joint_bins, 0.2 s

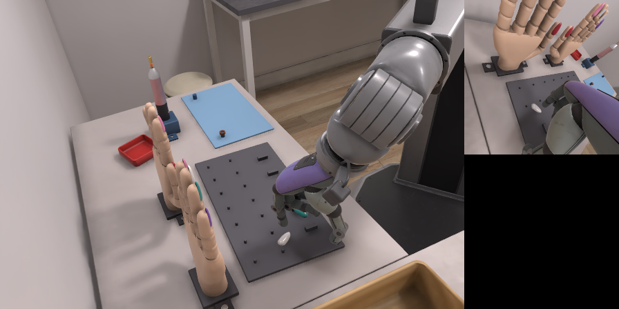R joints 4 85 218 -27 -86 93, 753 -123 855, 1 17 -99, -8 -98 -17, 43, tips 15 5 121, 15 90 121, 6 36 87, -8 32 78, -19 33 70. Torso joints 630. Base. Camera 1126 35 1312, -64 -47 -61, -52 85 -11

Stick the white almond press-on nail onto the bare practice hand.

129 127 128 129 130 130 118 128 128 128 128 128 128 128 128 128 128 128 128 128 128 128 128 128 128 128
